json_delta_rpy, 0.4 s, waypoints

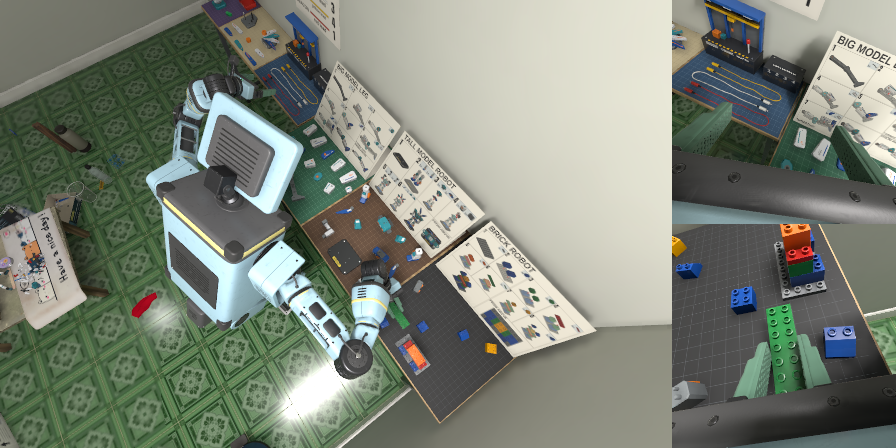R 239 -615 34, -21 -73 -65, -96 28 0, 31. L 555 301 322, 82 -1 -58, -1 -100 0, 110. Base. Camera 52 -530 1223, 25 25 -94, 64 -77 -4

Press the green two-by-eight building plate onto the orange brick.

{"right": {"position": {"x": -26.1, "y": -77.4, "z": 89.6}, "rotation": {"roll": 0.1, "pitch": 0.0, "yaw": -0.5}, "grip": 0.01}, "left": {"position": {"x": -0.2, "y": 0.1, "z": 0.2}}, "base": {"forward": -0.2, "left": -0.1, "turn_left": 0.0}}
